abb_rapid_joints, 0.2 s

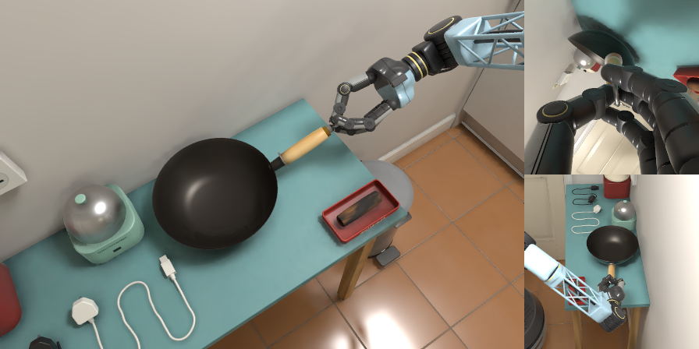R joints 24 68 26 72 32 86 103, 758 109 133, -39 85 -35, -68 -52 -51, 0, tips 0 -6 174, 30 -4 172, 0 17 179, -30 -4 172. Torso joints 499. Base. Camera 189 244 894, 50 5 -86, -3 -100 -7
MoveAbsJ [23.9,67.6,26.5,72.5,32.4,85.6,102.9], vmax, fine, tool0;
g_MoveTo 0.0;
Set_thumb [0.0,-5.6,173.8];
Set_index [30.3,-3.7,172.0];
Set_middle [0.0,16.8,179.0];
Set_ring [-30.3,-3.9,172.4];
Set_torso [499.5];
Set_base [0.0,0.0,0.0];

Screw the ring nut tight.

MoveAbsJ [23.9,67.7,26.5,72.4,32.5,85.7,103.0], vmax, fine, tool0;
g_MoveTo 6.1;
Set_thumb [0.0,-11.6,173.8];
Set_index [30.3,2.3,173.0];
Set_middle [0.0,21.8,179.0];
Set_ring [-30.3,2.1,173.4];
